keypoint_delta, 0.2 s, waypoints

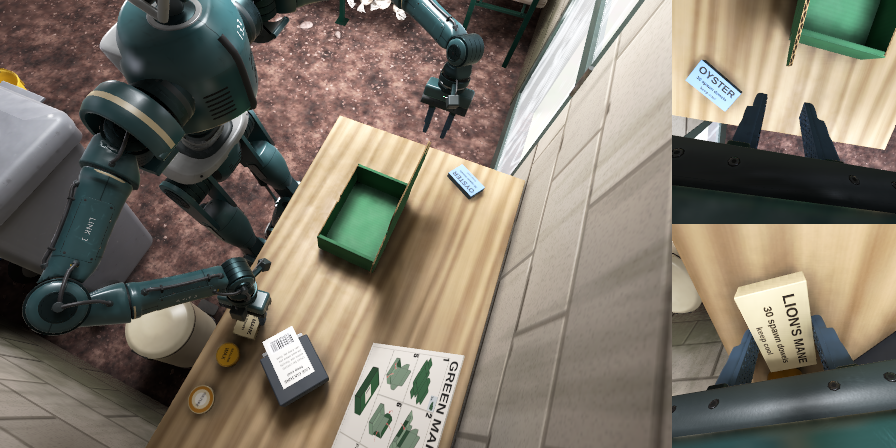R -214 963 215, -4 98 -19, 96 -1 -27, 55. L 256 777 652, -11 97 -23, -90 0 43, 36. Base. Camera 1783, 0 90 44, 100 0 0

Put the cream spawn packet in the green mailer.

R538434543517499476514498520 L500500501500500498500500499 B500500500
